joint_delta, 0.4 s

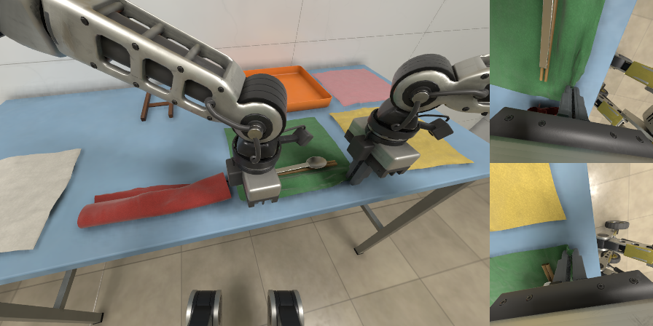R joints 116 58 -122 122 -83 76 -44, 367 -239 14, -1 0 -100, -98 -21 1, 6. L joints 114 8 -112 114 -77 65 21, 318 -16 13, 4 1 -100, -97 -22 -4, 2. Torso joints 253. Base. Head 0 49. Camera 118 0 344, 66 0 -75, 0 -100 0

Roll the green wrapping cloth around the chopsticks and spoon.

R501499502498503502498497 L497499497499499499500501 E500500
